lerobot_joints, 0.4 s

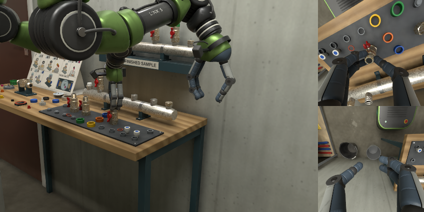R joints 9 -12 120 -39 -95 -111, 378 -335 195, 0 0 -100, -8 100 0, 37, tips 0 -28 146, 12 27 147, -12 27 147. L joints -33 1 87 -40 -90 -86, 438 76 75, -1 0 -100, 49 87 0, 13, tips 0 14 145, 12 -17 147, -12 -16 147. Torso joints 790. Base. Camera -298 -688 375, 77 58 -28, 61 -79 3
{"right_j1.pos": 8.5, "right_j2.pos": -12.2, "right_j3.pos": 119.9, "right_j4.pos": -38.8, "right_j5.pos": -95.4, "right_j6.pos": -111.5, "right_grip.pos": 29, "right_thumb_x.pos": 0.0, "right_thumb_y.pos": -27.6, "right_thumb_z.pos": 145.6, "right_index_x.pos": 11.5, "right_index_y.pos": 26.6, "right_index_z.pos": 146.6, "right_middle_x.pos": -11.5, "right_middle_y.pos": 26.6, "right_middle_z.pos": 146.6, "left_j1.pos": -32.6, "left_j2.pos": 0.9, "left_j3.pos": 86.7, "left_j4.pos": -39.9, "left_j5.pos": -90.5, "left_j6.pos": -86.0, "left_grip.pos": 10, "left_thumb_x.pos": 0.0, "left_thumb_y.pos": 13.6, "left_thumb_z.pos": 145.2, "left_index_x.pos": 11.5, "left_index_y.pos": -16.5, "left_index_z.pos": 146.9, "left_middle_x.pos": -11.5, "left_middle_y.pos": -15.8, "left_middle_z.pos": 147.3, "t1.pos": 789.8, "forward.pos": 0.0, "left.pos": 0.0, "turn_left.pos": 0.0}

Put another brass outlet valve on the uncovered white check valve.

{"right_j1.pos": 8.5, "right_j2.pos": -12.2, "right_j3.pos": 119.9, "right_j4.pos": -38.8, "right_j5.pos": -95.4, "right_j6.pos": -111.5, "right_grip.pos": 29, "right_thumb_x.pos": 0.0, "right_thumb_y.pos": -27.9, "right_thumb_z.pos": 145.6, "right_index_x.pos": 11.5, "right_index_y.pos": 26.2, "right_index_z.pos": 147.0, "right_middle_x.pos": -11.5, "right_middle_y.pos": 26.2, "right_middle_z.pos": 147.0, "left_j1.pos": -27.6, "left_j2.pos": 2.8, "left_j3.pos": 90.3, "left_j4.pos": -39.6, "left_j5.pos": -95.3, "left_j6.pos": -88.3, "left_grip.pos": 0, "left_thumb_x.pos": 0.0, "left_thumb_y.pos": 5.6, "left_thumb_z.pos": 142.5, "left_index_x.pos": 11.5, "left_index_y.pos": -8.5, "left_index_z.pos": 143.9, "left_middle_x.pos": -11.5, "left_middle_y.pos": -6.8, "left_middle_z.pos": 143.3, "t1.pos": 789.8, "forward.pos": 0.0, "left.pos": 0.1, "turn_left.pos": 0.0}
